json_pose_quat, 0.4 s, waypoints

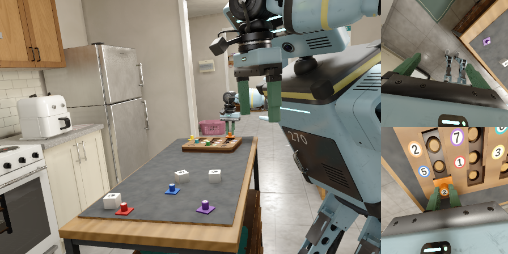R 84 -737 920, 5 -4 -100, 78 -63 7, 21. L 421 264 1188, 0 0 -100, 0 -100 0, 110. Base. Camera 691 778 1275, -23 -96 -18, -96 25 -10
{"right": {"position": [0.084, -0.737, 0.920], "rotation": [0.030, 0.902, 0.430, 0.016], "gripper": 0.021}, "left": {"position": [0.421, 0.264, 1.188], "rotation": [0.000, 1.000, 0.001, 0.000], "gripper": 0.110}, "base": [0.000, 0.000, 0.000]}

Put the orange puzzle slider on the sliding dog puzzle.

{"right": {"position": [0.083, -0.736, 0.910], "rotation": [0.034, 0.902, 0.430, 0.016], "gripper": 0.015}}
